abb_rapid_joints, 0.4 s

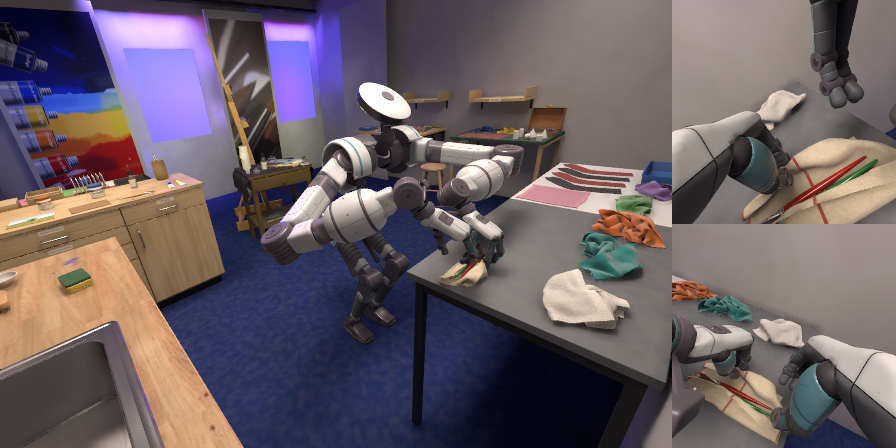R joints 77 65 -26 120 74 -74 38, 690 -286 912, -6 31 -95, 99 16 -1, 40, tips 22 28 153, 30 88 155, 6 88 155. L joints 123 16 -93 109 42 -91 95, 728 -147 834, 13 0 -99, -99 -3 -13, 0, tips 22 -48 154, 32 -63 155, 5 -60 154. Torso joints 280. Base. Camera 1107 -1068 1407, -72 57 -41, 65 76 -8
T_ROB_R: MoveAbsJ [76.7,64.6,-25.8,119.6,74.5,-74.3,38.5], vmax, fine, tool0;
T_ROB_R: g_MoveTo 40.2;
T_ROB_R: Set_thumb [21.5,27.5,152.9];
T_ROB_R: Set_index [29.9,88.0,154.8];
T_ROB_R: Set_middle [5.6,88.2,154.6];
T_ROB_L: MoveAbsJ [123.2,16.4,-92.8,108.8,41.7,-91.3,95.0], vmax, fine, tool0;
T_ROB_L: g_MoveTo 0.0;
T_ROB_L: Set_thumb [21.6,-48.0,154.2];
T_ROB_L: Set_index [31.6,-63.4,155.2];
T_ROB_L: Set_middle [5.4,-60.2,154.0];
Set_torso [280.1];
Set_base [0.0,0.0,0.0];

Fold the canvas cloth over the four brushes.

T_ROB_R: g_MoveTo 40.7;
T_ROB_R: Set_thumb [21.7,27.9,153.6];
T_ROB_R: Set_index [29.8,88.1,155.1];
T_ROB_R: Set_middle [5.4,88.3,153.8];
T_ROB_L: MoveAbsJ [122.9,16.4,-93.1,108.6,41.0,-91.0,95.1], vmax, fine, tool0;
T_ROB_L: g_MoveTo 0.1;
T_ROB_L: Set_thumb [23.4,-69.3,146.5];
T_ROB_L: Set_index [29.3,-48.7,149.6];
T_ROB_L: Set_middle [6.1,-55.2,151.3];
